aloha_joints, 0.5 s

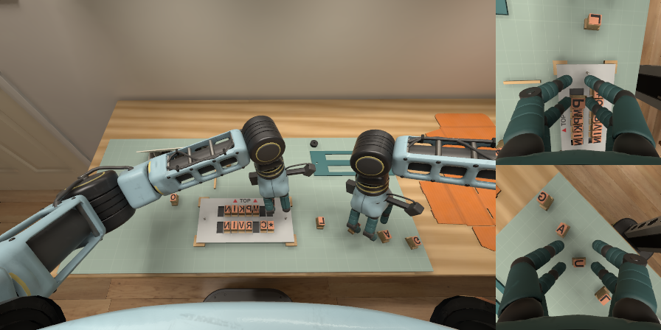R joints 86 62 -115 122 80 -91 -73, 304 -295 884, -29 -30 -91, -73 69 0, 38, tips 19 -27 131, 19 27 131, -19 27 131, -19 -27 131. L joints 48 10 -71 96 59 -91 75, 362 -80 886, -11 -23 -97, -99 1 11, 16, tips 19 16 131, 19 -16 131, -19 -17 131, -19 17 131. Torso joints 743. Base. Head 0 57. Camera 123 -3 1429, 54 0 -84, 0 -100 0
[0.844, 0.173, -1.232, 1.669, 1.033, -1.580, 1.317, 0.14, 0.019, 0.016, 0.131, 0.019, -0.016, 0.131, -0.019, -0.017, 0.131, -0.019, 0.017, 0.131, 1.502, 1.078, -2.002, 2.137, 1.390, -1.593, -1.279, 0.34, 0.019, -0.027, 0.131, 0.019, 0.027, 0.131, -0.019, 0.027, 0.131, -0.019, -0.027, 0.131, 0.743, 0.000, 0.000, 0.000, 0.000, 1.001]

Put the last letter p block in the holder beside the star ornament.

[0.838, 0.161, -1.235, 1.663, 1.017, -1.570, 1.345, 0.14, 0.019, 0.016, 0.132, 0.019, -0.016, 0.131, -0.019, -0.009, 0.128, -0.019, 0.009, 0.129, 1.501, 1.078, -2.007, 2.139, 1.374, -1.598, -1.293, 0.33, 0.019, -0.027, 0.131, 0.019, 0.027, 0.131, -0.019, 0.027, 0.131, -0.019, -0.027, 0.131, 0.743, 0.000, 0.000, 0.000, 0.000, 1.001]
